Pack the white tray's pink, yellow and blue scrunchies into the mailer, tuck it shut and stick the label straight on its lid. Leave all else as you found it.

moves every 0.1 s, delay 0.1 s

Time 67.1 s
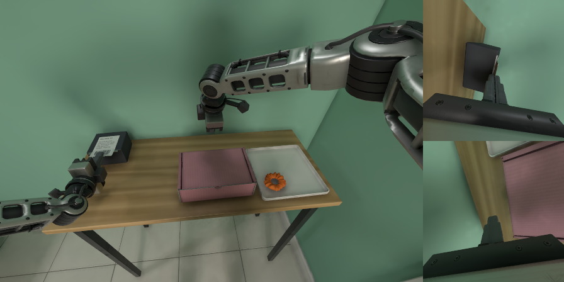C542 R498596367496594534511534407000e559522313 L401613355485514598498401514000e382552261

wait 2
L500499500499500500500
L500496500498500500500
L500490501497500499500e496488500
L500485502496500499500
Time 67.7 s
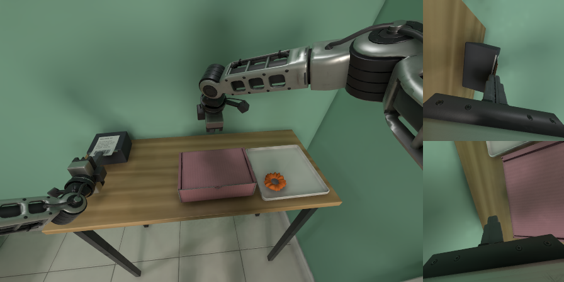C542 R498596367496594534511534407000e559522313 L401612355485516598498401516000e381551261

L500480502495500499500
L501477501495500499500
L506475500496500500500
L515477499496501500500
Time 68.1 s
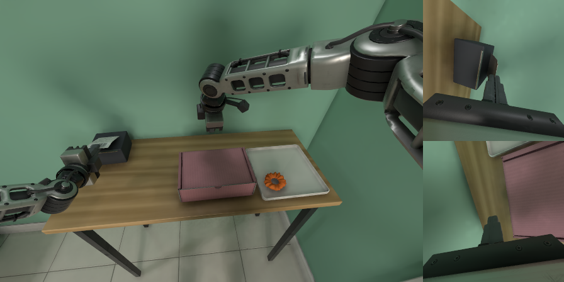C542 R498595367496594534511534407000e559521313 L402603356485523596496403522000e378544259

L527481496
L537486492e505493511
L546491490500501499500
L552493489
